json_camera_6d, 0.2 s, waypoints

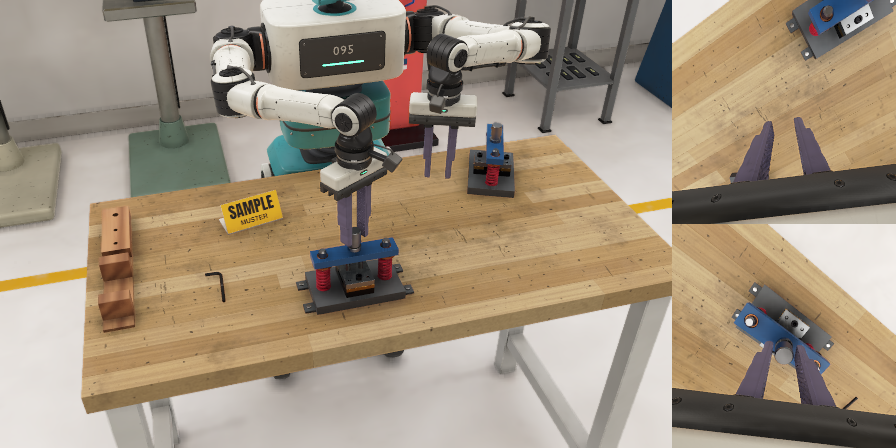R 36 19 1376, 2 80 59, -73 42 -54, 33. L 213 -112 1475, 2 80 60, -99 -7 12, 31. Base. Camera 976, -1 -80 -59
{"right": {"position": [0.036, 0.019, 1.376], "rotation": [0.682, 0.425, -0.595, -0.731, 0.415, -0.541], "gripper": 0.033}, "left": {"position": [0.213, -0.112, 1.475], "rotation": [-0.142, 0.592, -0.794, -0.990, -0.071, 0.125], "gripper": 0.031}, "base": [0.000, 0.000, 0.000]}

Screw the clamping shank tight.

{"right": {"position": [0.036, 0.019, 1.376], "rotation": [0.677, 0.428, -0.598, -0.735, 0.412, -0.538], "gripper": 0.000}, "left": {"position": [0.213, -0.112, 1.474], "rotation": [-0.142, 0.584, -0.800, -0.990, -0.070, 0.125], "gripper": 0.031}, "base": [0.000, 0.000, 0.000]}
